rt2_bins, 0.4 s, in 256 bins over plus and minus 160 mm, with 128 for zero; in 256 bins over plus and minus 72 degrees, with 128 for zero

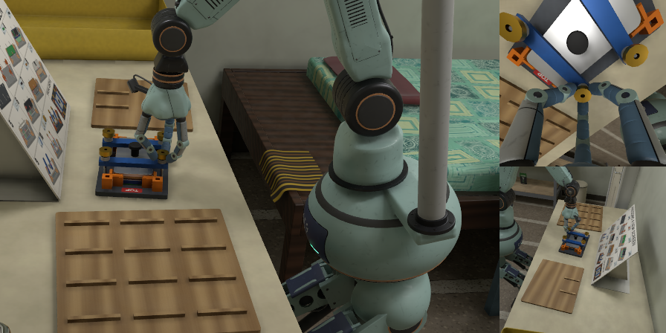R 363 -23 70, 0 0 -100, -99 -17 0, 20, tips 0 -19 146, 16 9 146, -15 9 146. Base. Camera 607 1414 837, -25 -85 -47, -97 23 11

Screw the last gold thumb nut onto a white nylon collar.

0 128 128 128 128 128 178 201 128 119 130 136 133 130 120 134 131 128 128 128
